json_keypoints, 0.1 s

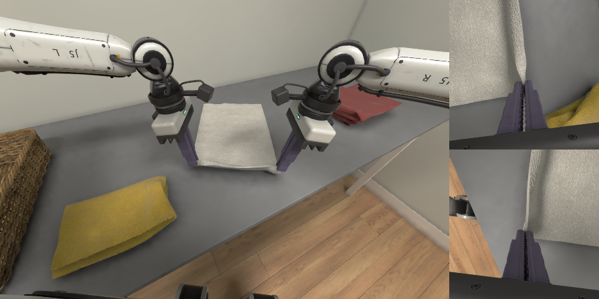R 441 -121 838, -5 13 -99, 100 4 -5, 2. L 434 126 838, -4 -14 -99, -100 -4 5, 5. Base. Head 6 46. Camera 150 8 1185, 69 7 -72, 10 -100 0
{"right": {"points": [447.4, -137.1, 957.2, 430.1, -121.8, 839.0, 452.4, -120.9, 837.9]}, "left": {"points": [439.3, 143.1, 956.9, 421.9, 125.4, 838.9, 446.6, 126.3, 837.7]}, "base": [0.0, 0.0, 0.000], "head": [0.099, 0.799]}

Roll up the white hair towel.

{"right": {"points": [472.9, -135.3, 952.3, 441.0, -121.2, 837.0, 460.6, -119.8, 833.5]}, "left": {"points": [457.8, 144.2, 952.0, 424.9, 125.3, 837.4, 450.5, 126.9, 832.8]}}
